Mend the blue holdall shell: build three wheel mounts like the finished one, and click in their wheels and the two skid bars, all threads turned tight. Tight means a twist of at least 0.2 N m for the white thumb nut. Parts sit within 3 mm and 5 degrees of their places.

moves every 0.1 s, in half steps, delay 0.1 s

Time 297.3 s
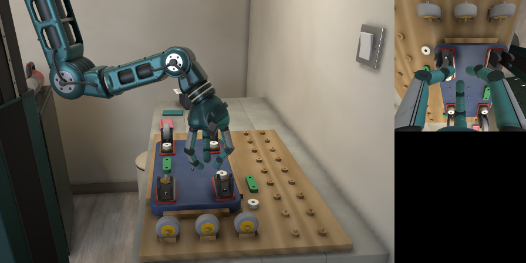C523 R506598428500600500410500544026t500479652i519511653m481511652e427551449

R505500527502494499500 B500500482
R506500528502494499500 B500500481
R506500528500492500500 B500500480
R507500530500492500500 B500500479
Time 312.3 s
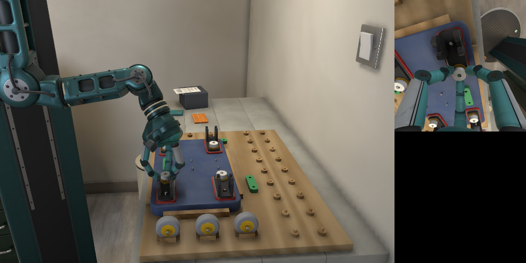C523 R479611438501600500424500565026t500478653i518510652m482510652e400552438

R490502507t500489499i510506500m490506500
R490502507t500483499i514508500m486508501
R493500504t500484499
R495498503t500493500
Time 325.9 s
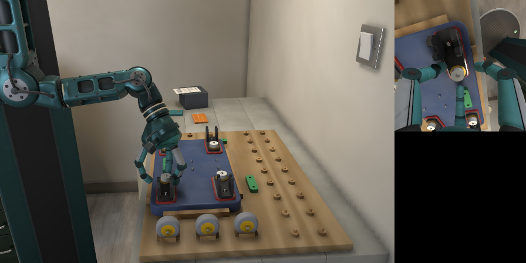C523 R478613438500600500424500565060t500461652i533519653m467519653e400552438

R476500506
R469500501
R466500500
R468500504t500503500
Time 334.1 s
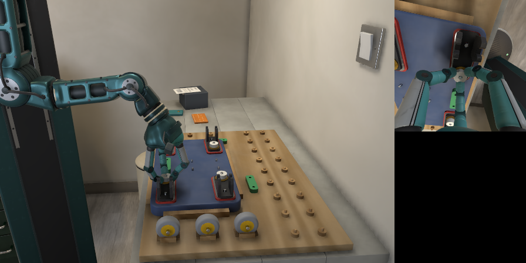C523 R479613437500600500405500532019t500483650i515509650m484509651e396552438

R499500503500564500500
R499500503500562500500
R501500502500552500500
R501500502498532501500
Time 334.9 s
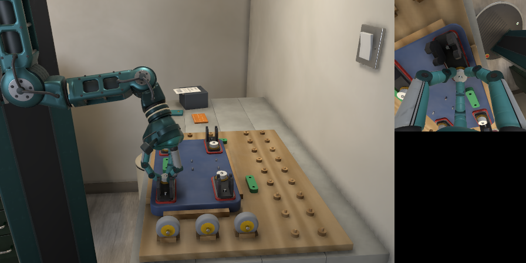C523 R479613437500600499433501574019t500483650i515509650m484509651e403552438

hold
Rt500513493i482490489m518490489
R501498502t500501499i498499499m502499499
Rt500499500i501500500m499500500
Rt500499500i501500500m499501500
Rt500499500i501500500m499501500
Rt500498500i501501500m498501500
Rt500497500i502501500m497501500
R498500501i502501499m498501500
Rt500499500
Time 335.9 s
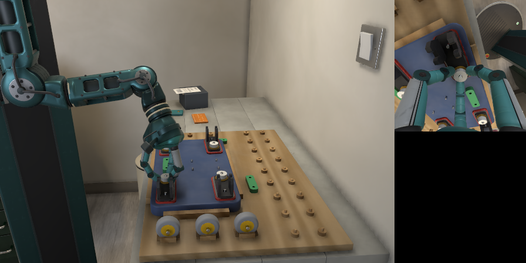C523 R479613437500600499433501574027t500479651i519511651m481511651e403552438

Rt500499500i502501500m499501500
Rt500497501i503501501m498501501
R499500498500496500500t500496501i503502502m498501501
R500500500500486500500m498501501
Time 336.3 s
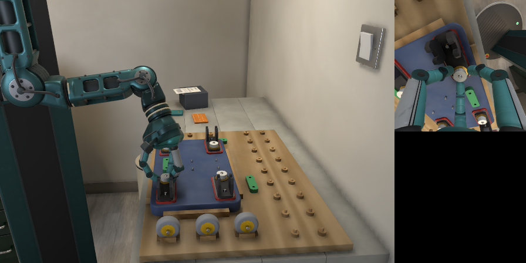C523 R479613437500600499433501574033t500476651i521512651m479512652e403552438

R500500500500468500500t500498501
R500500500502452499500
R499500498502440499500m499501500
R500500500500438500500
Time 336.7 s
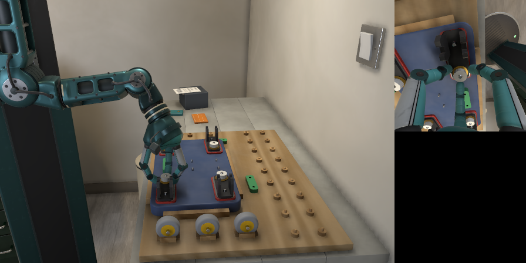C523 R479613437500600500416500554037t500473652i523513652m477513652e400552438

R502498499500446500500
R500500500500462500500
hold
R500500500
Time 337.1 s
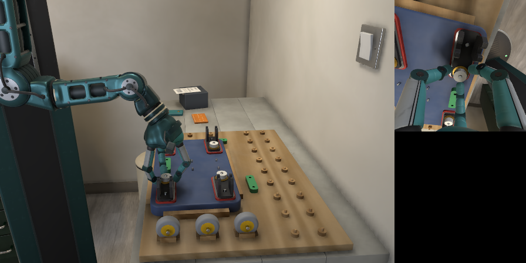C523 R479613437500600500403500523037t500473653i523513652m476514652e396552438

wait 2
Rt500505500i496498500m504498500
R500500500500498500500t500511500i491495500m509495500
Rt500503499i496498499m504498499
Rt500512495i484491493m515491493
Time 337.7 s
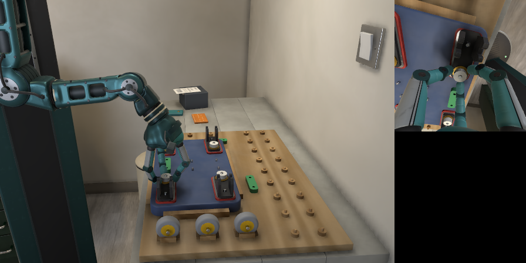C523 R479613437500600500403500523029t500478653i520511653m480512652e396552438

Rt500521488i474485482m526485483
Rt500528484i467481474m533481475
R500498500500510500500
R502498499500530500500i469482476m531482477
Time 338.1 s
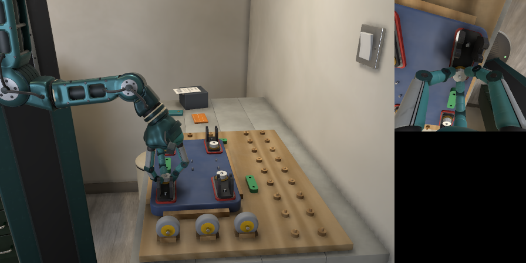C523 R479613437500600500403500523019t500482651i515509651m485509651e396552438

R502498499500548500500
R502498499500560500500
R502498499500562500500
R502498499500558500500
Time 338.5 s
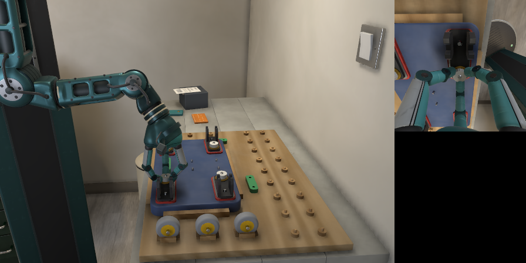C523 R479613437500600500413500550019t500482651i515508651m485509651e398552438

R502498499498546501500
R502498499498526501500
hold
hold
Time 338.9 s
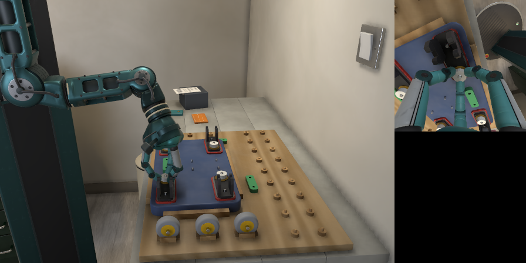C523 R479613437500600500433500574019t500481651i515508651m485509651e402552438

R501498497500500500500
hold
Rt500521489i476486484m524486484
Rt500507497i491495496m509495496
Rt500499500i501500500m499500500
Rt500499500
Rt500498499i501501499m499501499
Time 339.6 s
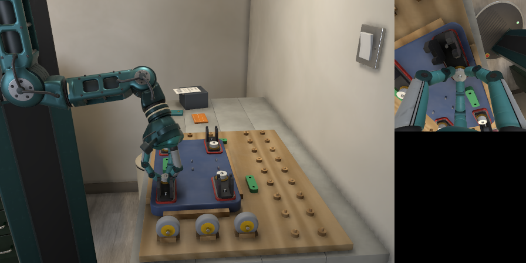C523 R479613437500600500433501575023t500480652i516510652m483510652e403552438

Ri501501499m499501499
Rt500495500i504502500m496502500
Rt500495501i506503501m495503501
hold
Rt500498501
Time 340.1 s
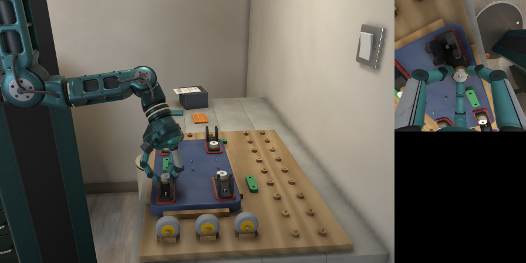C523 R479613437500600500433501575031t500475651i520512651m479512651e403552438

hold
R500500500500496500500
R500500500500492500500t500499500
R500500500500476500500
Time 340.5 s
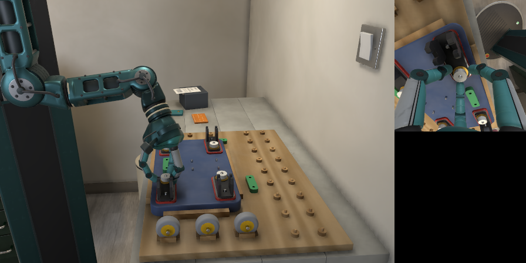C523 R479613437500600500433500574037t500473652i523513652m477513652e403552438

R500500500500458500500
R500500500500442500500
R498500501500438500500
R500498500502444499500
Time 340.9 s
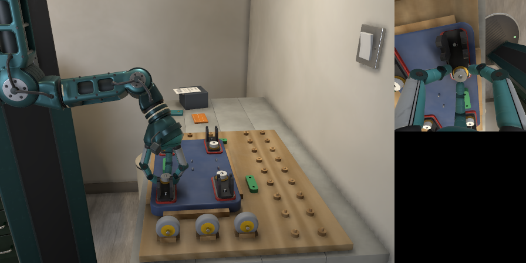C523 R479613437500600499415500553037t500472652i523513652m477513652e399552438

R500498500502454499500
R500500500499474498500
R500500500499490498500
R500500500500498500500
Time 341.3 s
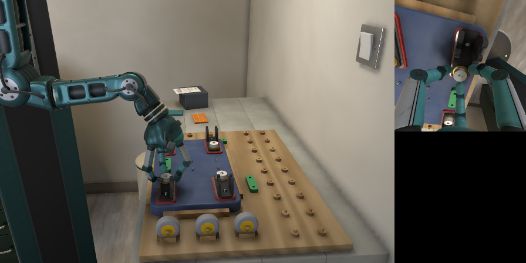C523 R479613437500600500403500524037t500472652i523513652m477513652e396552438

hold
Rt500502500i499499500m501499500
Rt500508500i494496500m506496500
Rt500504500i498499500m502499500
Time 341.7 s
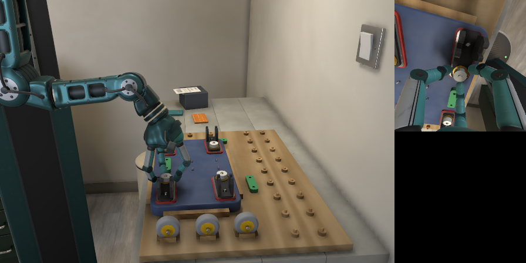C523 R479613437500600500403500523036t500474652i523513652m478513652e396552438

Rt500507497i490494496m510494496
Rt500501500i499500500m501499500
Rt500503501i498499501m502499501
Rt500506498i493496497m508496497
Rt500517491i479488487m522487486
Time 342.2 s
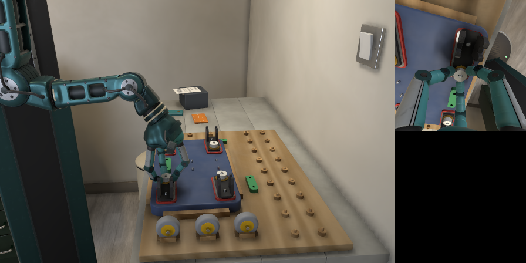C523 R479613437501600500403501523024t500480652i518510652m482510652e396552438

Rt500526484i469482476m532482475
hold
R499498498500504500500t500523485m530483477
R499498498500520500500t500523486
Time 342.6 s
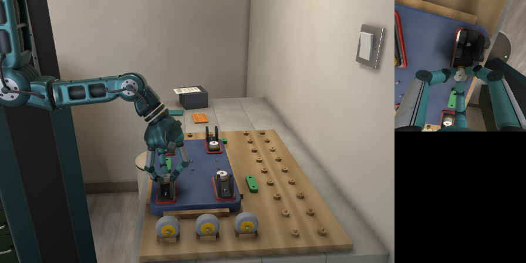C523 R480613437500600500403500523019t500483650i516509650m485509650e396552438

R499500498500540500500
R497500499500556500500
R497500499500564500500
R497500499500560500500
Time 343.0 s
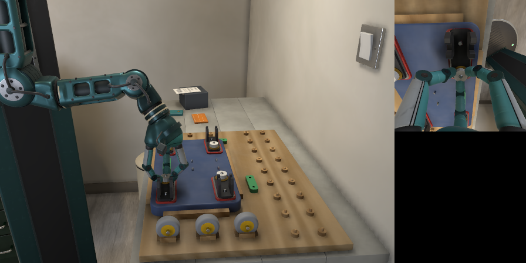C523 R480613437501600500414501551019t500483650i516509650m485508650e398552438

R497498499500552500500
R497498499500534500500
hold
hold
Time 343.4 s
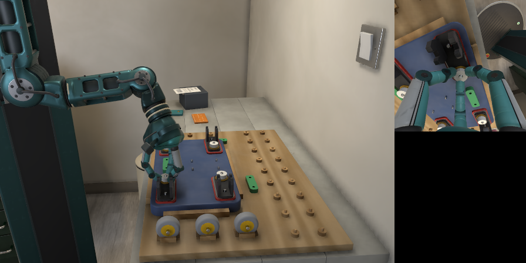C523 R480613437501600500433501574019t500483650i516509650m485508650e402552438

hold
hold
hold
Rt500514492i480489488m519490488
Rt500502499i496498499m504498499
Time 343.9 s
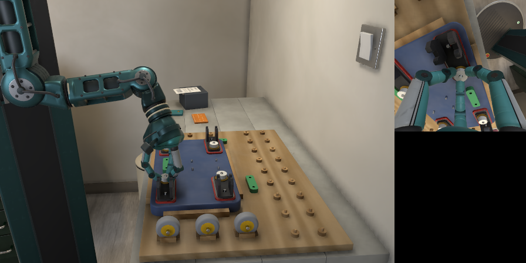C523 R480613437501600500433501575019t500483650i516509651m485509650e403552438

Rt500499500i501500500m499500500
Rt500499500
Rt500499499i501501499m499501499
Rt500498500i502501500
Rt500497500i503502500m498501500
Ri502501500m498501500
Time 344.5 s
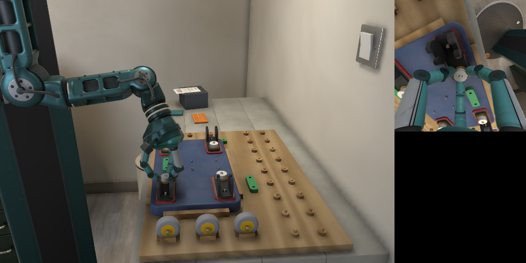C523 R479613437501600500433501575025t500479650i519511651m482510651e402552438

Rt500499500
Rt500499500i501501500m498501500
Rt500498501i502501501m497502501
R500500500500496500500t500497501i502501501
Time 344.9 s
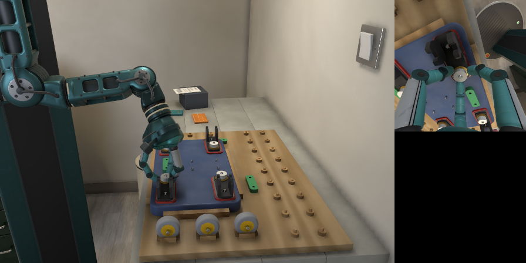C523 R479613437501600500433501575030t500477651i521512651m480511651e402552438

R500500500500486500500t500497501i502501501m497502501
R500500500500470500500i502501501m498501501
R500500500500454500500
R499500498500440500500t500499501
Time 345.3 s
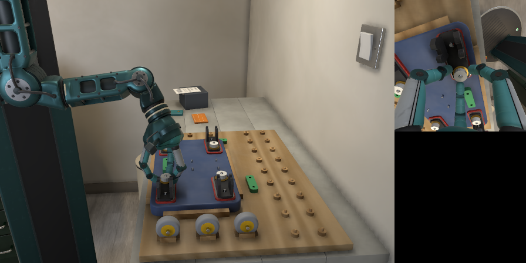C523 R479613437500600500423500564036t500474652i523513652m477513652e401552438

R499500498500438500500
R500498500500446500500
R500500500500460500500
hold
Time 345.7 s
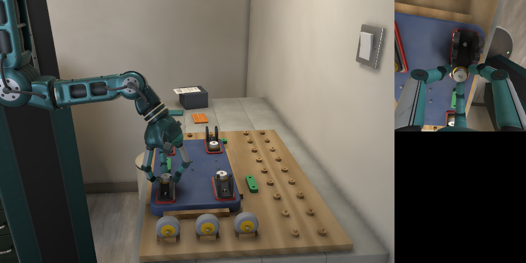C523 R479613437500600500404500528037t500473653i523513652m477513652e397552438

R500500500500494500500
hold
hold
Rt500505500i496498500m503498500
Rt500511500i492495500m508495500
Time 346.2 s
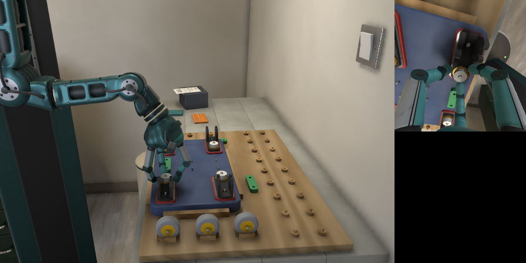C523 R479613437500600500403500523037t500473653i523513652m477513652e396552438

Rt500506498i494496498m506496498
Rt500501500i499500500m501500500
Rt500500499i501500500m503499500
R500498500t500511496i488493495m512493495
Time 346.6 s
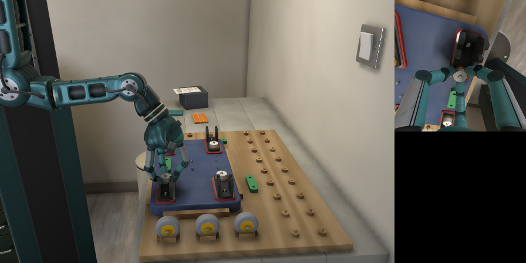C523 R479613437500600500403500523025t500479652i518510652m482510652e396552438

Rt500522489i475485484m525486484
Rt500524487i472484481m527484481
R500498500500508500500t500520489i477487485m523486484
R500500500500526500500t500521489i476486484m525485483
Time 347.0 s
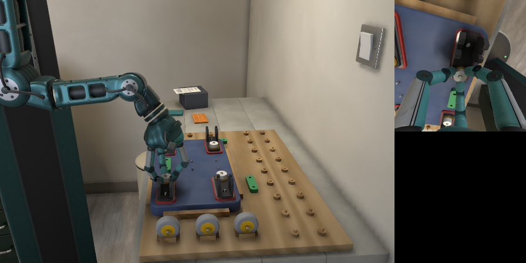C523 R479613437500600500403500523020t500482652i515509651m484509651e396552438

R500500500500544500500i475486483m526485482
R500500500499558498500t500524487i472484480m529483479
R501500502499564498500t500526484i469482476m532482475
R503500501500562500500t500527484
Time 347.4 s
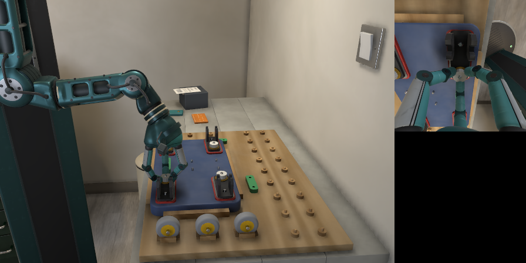C523 R479613437500600500412500548019t500482652i515509651m484509651e398552438

R504500498500550500500t500528483i470483477
R504498498500528500500m530482476
hold
hold
